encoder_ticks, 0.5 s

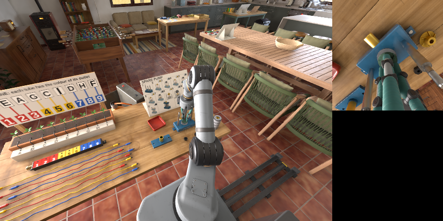R joints 44 -20 44 96 -12 47 -37, 539 -276 79, 0 0 -100, 0 -100 0, 18. Torso joints 790. Camera 14 133 807, 64 -31 -70, -44 -90 0
2552,1821,2548,3139,1908,2579,1632,18,790

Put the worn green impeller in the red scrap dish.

2538,1841,2433,3078,1845,2790,1565,10,790
